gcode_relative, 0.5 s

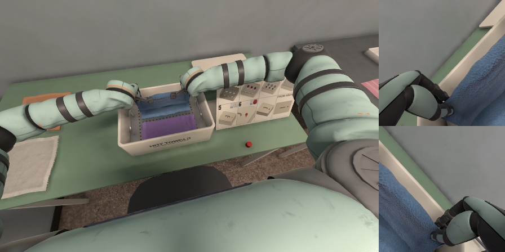R 518 -96 934, 13 0 -99, 99 2 13, 1, tips 12 30 105, 18 43 106, 4 43 106. L 514 109 933, 13 1 -99, -99 -2 -13, 1, tips 12 -28 106, 19 -43 106, 3 -41 106. Base. Camera 99 -15 1402, 45 -12 -89, -22 -97 2

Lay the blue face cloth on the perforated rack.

T1 G91 G1 X14.5 Y0.1 Z-20.1 A-0.2 B-3.0 C-0.3 S0.0
T2 G91 G1 X16.2 Y0.3 Z-19.6 A-0.1 B-3.0 C-0.7 S0.0
